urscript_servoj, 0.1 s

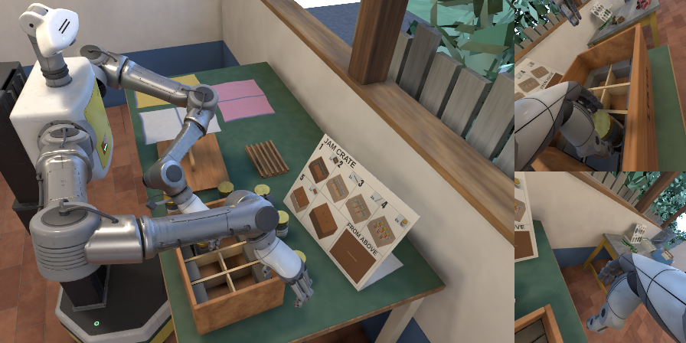R joints 86 99 -92 96 -109 64 -110, 576 -570 242, -1 0 -100, 69 -72 -1, 77, tips 11 5 134, 25 97 135, 6 97 135, -11 98 131. L joints 80 -1 -91 107 33 -80 91, 389 -294 94, 0 0 -100, -76 65 0, 70, tips 12 -8 134, 25 -94 136, 6 -94 135, -11 -94 131. Torso joints 684. Base. Camera 405 -1022 1046, 15 72 -68, 98 -19 2
servoj([1.5077, 1.7212, -1.6119, 1.6817, -1.9086, 1.1138, -1.9171]) # right
rq_move(67) # right
set_thumb([0.011, 0.005, 0.134]) # right
set_index([0.025, 0.097, 0.135]) # right
set_middle([0.006, 0.097, 0.135]) # right
set_ring([-0.011, 0.098, 0.131]) # right
servoj([1.3917, -0.0220, -1.5920, 1.8661, 0.5836, -1.3879, 1.5950]) # left
rq_move(84) # left
set_thumb([0.012, -0.008, 0.134]) # left
set_index([0.025, -0.094, 0.136]) # left
set_middle([0.006, -0.094, 0.135]) # left
set_ring([-0.011, -0.094, 0.131]) # left
set_torso([0.684])
set_base([0.000, 0.000, 0.0000])

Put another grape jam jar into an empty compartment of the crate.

set_index([0.025, 0.096, 0.135]) # right
set_ring([-0.011, 0.097, 0.131]) # right
servoj([1.4088, -0.0186, -1.5643, 1.8811, 0.6069, -1.4066, 1.5876]) # left
set_thumb([0.012, -0.007, 0.134]) # left
set_index([0.024, -0.094, 0.136]) # left
set_ring([-0.011, -0.095, 0.131]) # left
set_base([0.000, 0.000, 0.0001])
